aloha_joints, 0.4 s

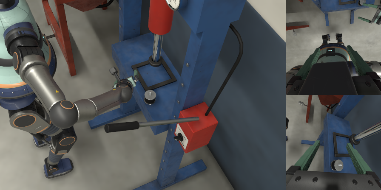R joints -25 101 -1 111 -24 33 -118, 416 -277 167, 38 71 -60, 90 -13 42, 80. L joints 159 -2 -108 63 -20 107 -115, 282 -36 542, 0 0 -100, 0 -100 0, 80. Torso joints 391. Camera 39 -1100 1367, 28 49 -83, 90 -43 5
[2.774, -0.037, -1.886, 1.101, -0.353, 1.868, -2.012, 1.00, -0.441, 1.765, -0.020, 1.945, -0.421, 0.569, -2.061, 1.00, 0.391]

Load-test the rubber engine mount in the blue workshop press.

[2.773, -0.041, -1.885, 1.088, -0.353, 1.877, -2.015, 1.00, -0.521, 1.553, -0.120, 1.887, 0.034, 0.327, -2.397, 1.00, 0.388]
